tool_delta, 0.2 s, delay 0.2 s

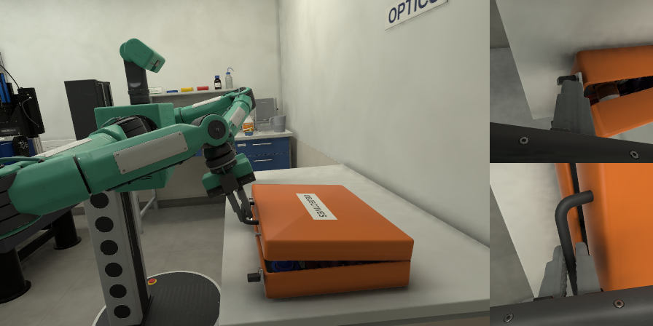R -18 260 587, 31 95 1, 95 -31 4, 10. L -32 282 781, 28 77 -58, 95 -31 5, 0. Base. Camera 360, -2 23 97, 100 7 0

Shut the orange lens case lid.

R501490519504501501498 L500500500 B500500500
